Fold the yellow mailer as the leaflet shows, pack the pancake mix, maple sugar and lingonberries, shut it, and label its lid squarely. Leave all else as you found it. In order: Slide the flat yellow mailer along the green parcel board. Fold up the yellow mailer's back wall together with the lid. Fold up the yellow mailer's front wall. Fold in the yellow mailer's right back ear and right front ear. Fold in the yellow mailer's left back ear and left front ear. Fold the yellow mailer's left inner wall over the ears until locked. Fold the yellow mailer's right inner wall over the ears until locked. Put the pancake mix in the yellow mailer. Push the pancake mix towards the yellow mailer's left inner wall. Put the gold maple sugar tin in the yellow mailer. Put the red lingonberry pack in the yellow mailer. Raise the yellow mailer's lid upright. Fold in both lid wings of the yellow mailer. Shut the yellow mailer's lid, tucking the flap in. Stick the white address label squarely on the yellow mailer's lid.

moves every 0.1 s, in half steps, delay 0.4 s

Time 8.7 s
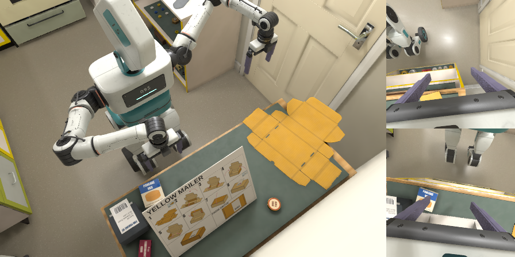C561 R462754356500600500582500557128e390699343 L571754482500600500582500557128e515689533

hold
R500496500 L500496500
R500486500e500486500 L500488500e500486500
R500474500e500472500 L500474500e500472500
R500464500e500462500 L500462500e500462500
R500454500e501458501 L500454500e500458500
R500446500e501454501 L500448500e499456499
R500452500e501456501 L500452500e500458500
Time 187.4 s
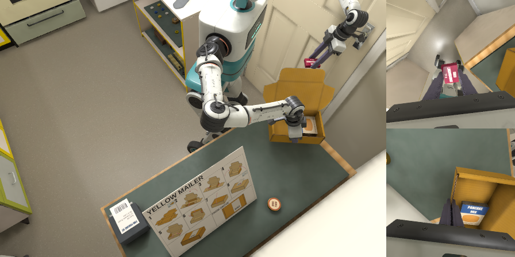C561 R602762382531595497507500600003e510681364 L633743475469595502494500400046e642675548

R455532483
R455532483
R457530484
R474524490
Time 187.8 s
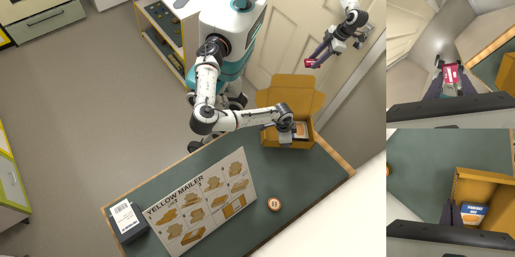C561 R592768378531595497508500600003e500686364 L633743475469595502494500400046e642675548

R491520497
R497518499
R500516500
hold
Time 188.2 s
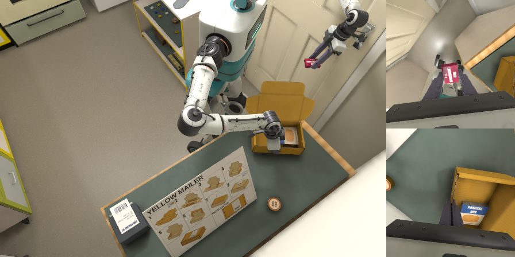C561 R583775374531595497507500600003e490691365 L633743475469595502494500400046e642675548

R501504502
hold
hold
R500500500
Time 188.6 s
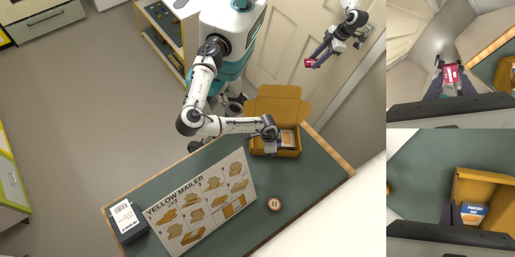C561 R581780374531595498507500600003e490692365 L633743475469595502494500400046e642675548

hold
hold
hold
R500500500500500500510
R500500500500500500507
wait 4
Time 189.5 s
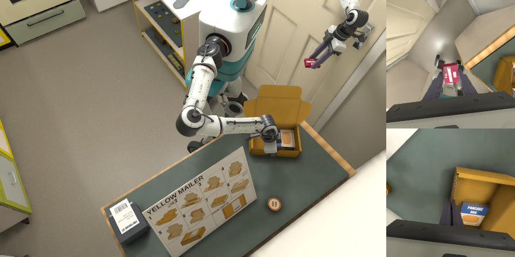C561 R581780374530595498507500600003e490692365 L633743475469595502494500400046e642675548

R500500500500500500511
hold
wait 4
R497486499
R492454501
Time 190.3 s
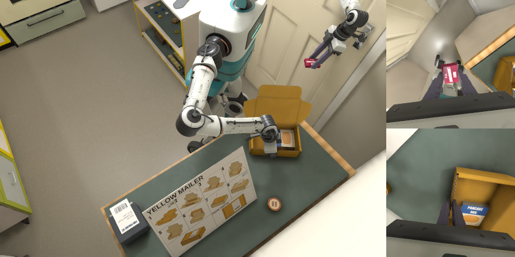C561 R581780374530595498507500600009e490692365 L633743475469595502494500400046e642675548

R487430504500494500510
R484428509499486503500
R485444518494466506526
R483472533489434512500
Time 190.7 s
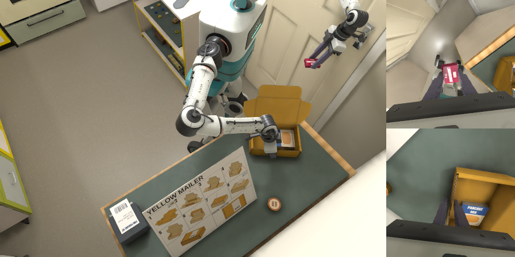C561 R581779374530595498508500600020e489692365 L633743475469595502494500400046e642675548

R482492543487408517532
R484500547487398519500e541480489
R484500549487398517532e549474490
R482500550485398518500e554474491
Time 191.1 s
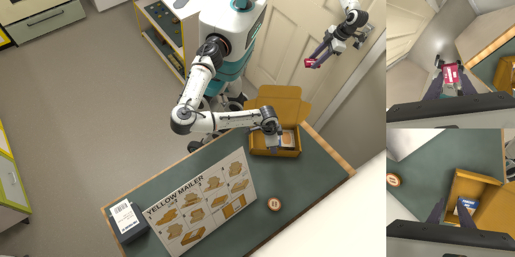C561 R578764376529596499494502600051e484691367 L633743475469595502494500400046e642675548

R482504548485402518525e556476492
R484510541488412514500e553484495
R489524531491432511500e545490496
R495550516496466506500e535506497
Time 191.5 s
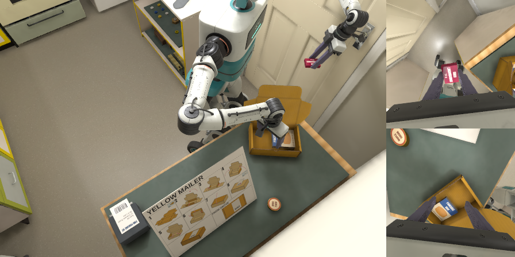C561 R574763386514599505429506570103e492687365 L633743475469595502494500400046e642675548

R499564504e520514498
R500560500
R500546500
R500530500
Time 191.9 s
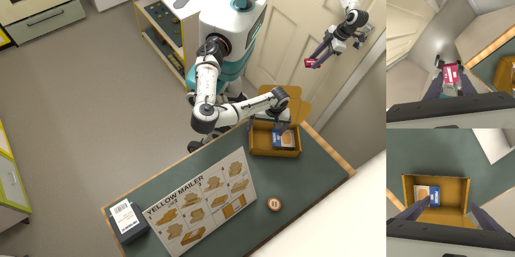C561 R571766395501600500401501511128e503684364 L633743475469595502494500400046e642675548

R499518498
R500508500500500500500
hold
hold
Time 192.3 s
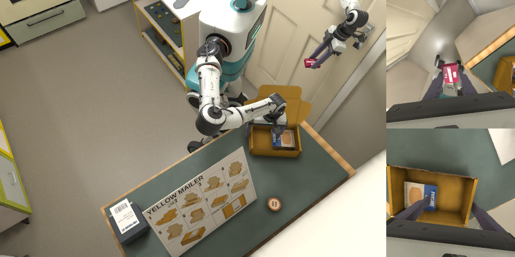C561 R571778395500600500400500508128e507687363 L633743475469595502494500400046e642675548

R496506499501500502490
R491506499501500504479
R487506500
R484506501499500504467
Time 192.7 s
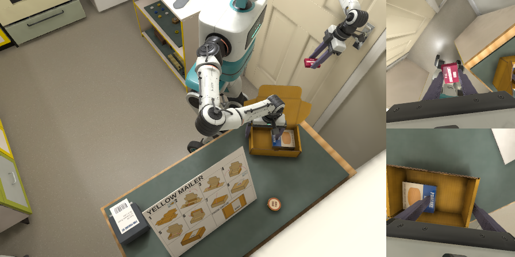C561 R571780395501600500400501508128e507687363 L633743475470595502494500400046e642675548

R485506500
R489506499501502504487
R489506497
R489506499499500504489
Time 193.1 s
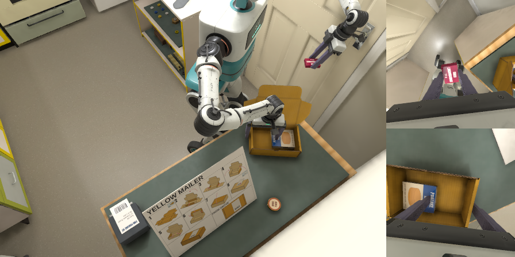C561 R570780395502600500400502507116e506688363 L633743476469595502494500400046e642675548

R485506499
R489506499
hold
R491506499
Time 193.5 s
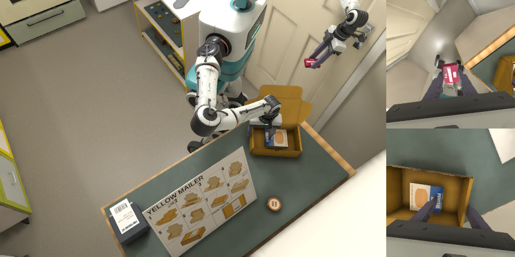C561 R568780396502600500400502508084e503688363 L633743476469595502494500400046e642675548

hold
hold
R494496500501502504506
R494480500501502504509
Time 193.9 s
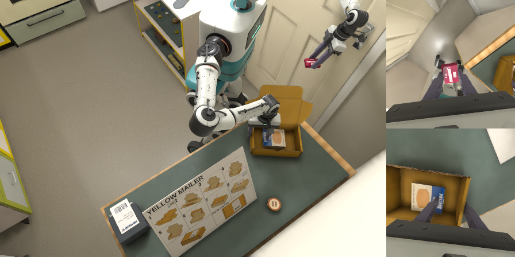C561 R566780396502600499400502507074e502689363 L633743476469595502494500400046e642675548

R500446500
R501420497499502503500
R505422469501518502500
R507440437501540502497e477484505
R511466404500562500500
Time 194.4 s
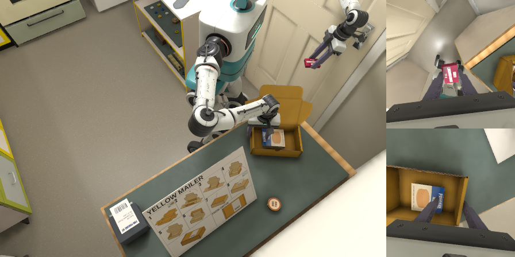C561 R566778395501600500400501508073e501688364 L633743475469595502494500400046e642675548

R516486379500578500500
R517498369500584500500
R518500366498586501495
R518500366498586501500
